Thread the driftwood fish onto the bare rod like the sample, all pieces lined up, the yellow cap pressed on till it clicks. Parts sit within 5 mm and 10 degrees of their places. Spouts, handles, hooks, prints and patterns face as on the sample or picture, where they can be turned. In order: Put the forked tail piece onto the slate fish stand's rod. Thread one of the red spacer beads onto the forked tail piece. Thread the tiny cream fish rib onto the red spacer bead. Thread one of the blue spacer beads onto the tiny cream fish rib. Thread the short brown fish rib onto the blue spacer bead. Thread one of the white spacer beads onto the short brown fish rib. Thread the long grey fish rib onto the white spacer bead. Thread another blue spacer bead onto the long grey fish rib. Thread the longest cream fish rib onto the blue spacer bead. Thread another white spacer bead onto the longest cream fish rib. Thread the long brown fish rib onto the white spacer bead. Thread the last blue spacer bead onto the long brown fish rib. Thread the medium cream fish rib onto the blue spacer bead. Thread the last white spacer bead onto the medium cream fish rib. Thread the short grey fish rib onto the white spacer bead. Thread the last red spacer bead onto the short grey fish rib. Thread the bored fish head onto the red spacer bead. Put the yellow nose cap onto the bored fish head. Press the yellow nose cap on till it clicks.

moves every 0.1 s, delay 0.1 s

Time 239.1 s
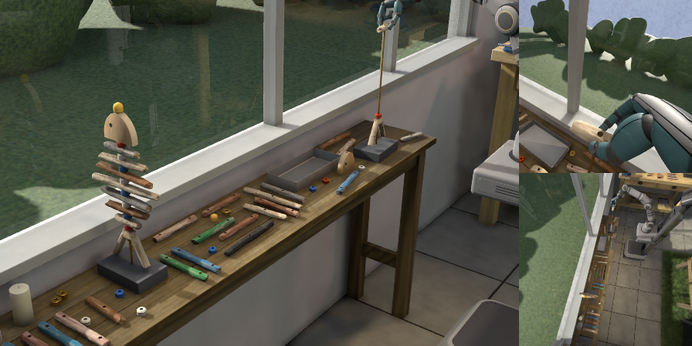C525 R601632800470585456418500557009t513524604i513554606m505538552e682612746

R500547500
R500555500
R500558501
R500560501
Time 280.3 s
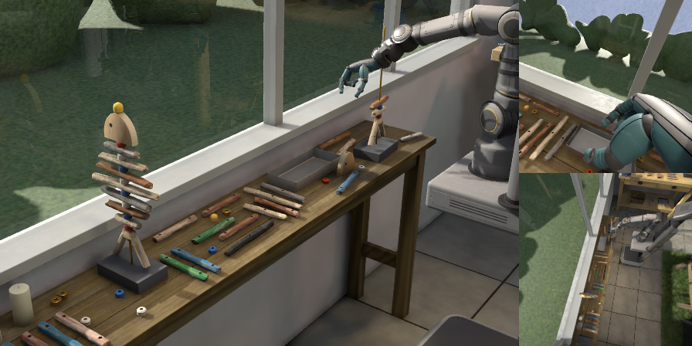C525 R564663734465585460424500565024t513514604i513565606m505537562e665604694

B524560500
B526563499
B527565499
B527566500
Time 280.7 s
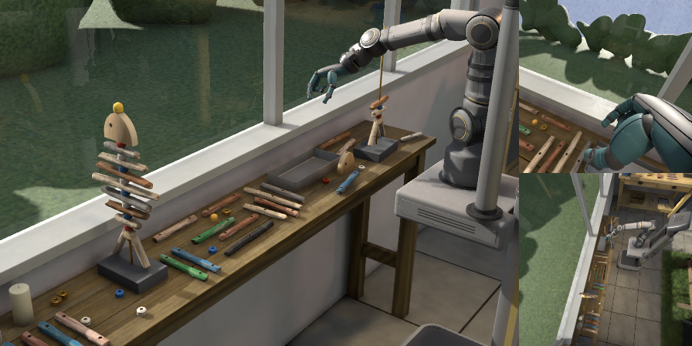C525 R536663719465585460424500565024t513514604i513565606m505537562e635604678

B527566500
B526564499
B525562499
B524558499
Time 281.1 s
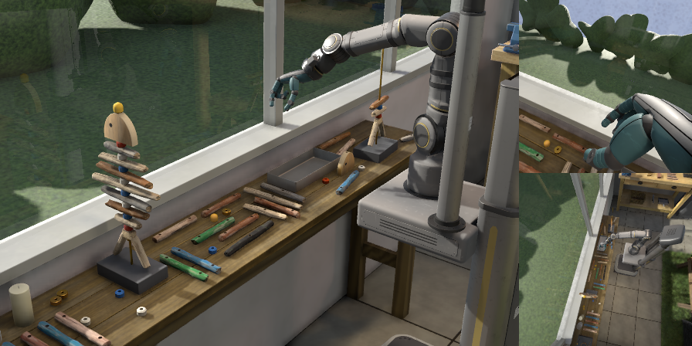C525 R513663707465585460424500565024t513514604i513565606m505537562e615604668

B522553500
B519547500
B516541500
B514533499
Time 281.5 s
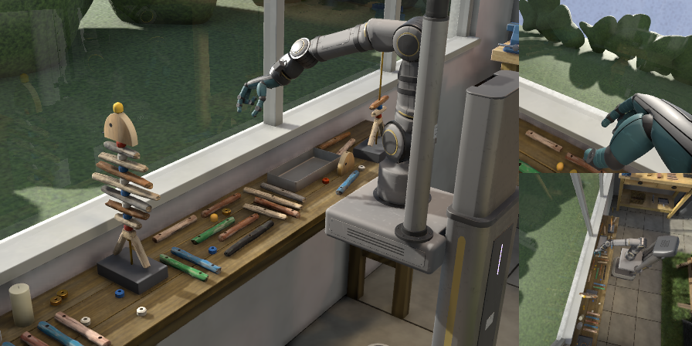C525 R492663696465585460424500565024t513514604i513565606m505537562e593604656

B511525499
B507517500
B503509500
hold
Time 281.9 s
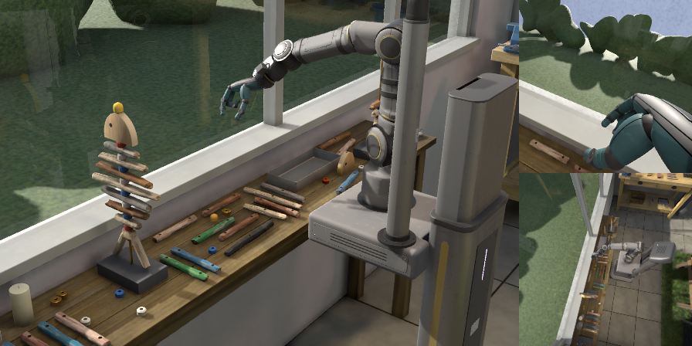C525 R482663691465585460424500565024t513514604i513565606m505537562e582604650

hold
hold
hold
hold
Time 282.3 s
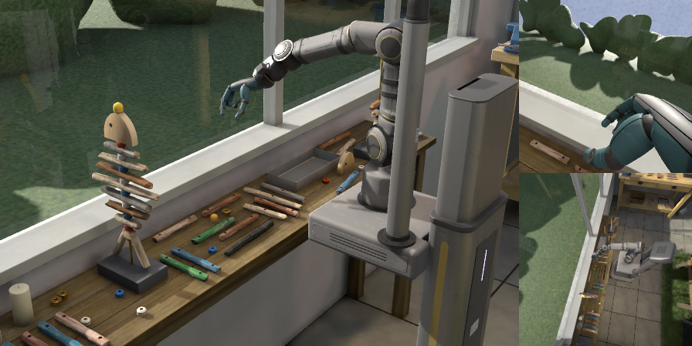C525 R483663691465585460424500565024t513514604i513565606m505537562e581604650

hold
R490499494
R479499487500501500500
R466501476500502500500
R459503468500502500500
